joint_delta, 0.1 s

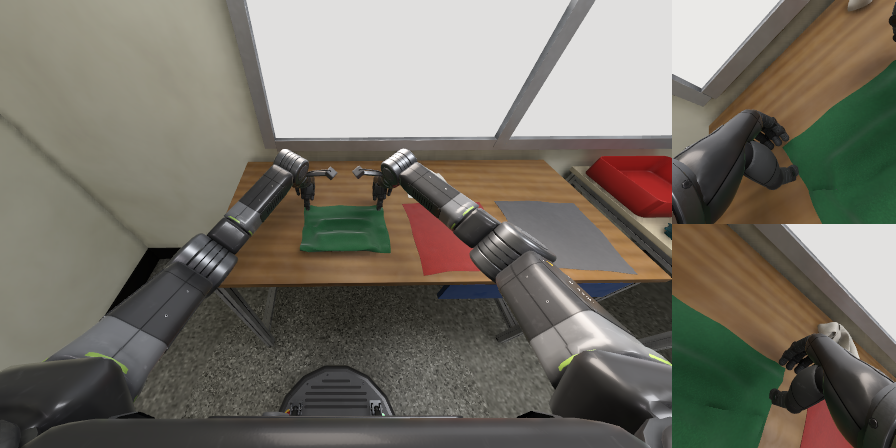R joints 63 19 -60 61 39 -67 37, 646 -147 903, -9 0 -100, 100 0 -9, 40, tips 15 20 124, 21 74 126, 4 74 125, -13 75 122, -27 77 109. L joints 57 8 -43 57 25 -71 27, 647 93 902, -9 1 -100, -99 7 9, 40, tips 15 -19 124, 21 -74 125, 4 -75 125, -12 -75 122, -27 -77 109. Torso joints 356. Base. Head 0 49. Camera 76 -1 1445, 65 0 -76, 0 -100 0

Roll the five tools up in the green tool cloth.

R499499500498498504501504t500497500i500503500m500502500r500502500l500502500 L499500499499498503501504t500502500i500497500m500497500r500498500l500498500
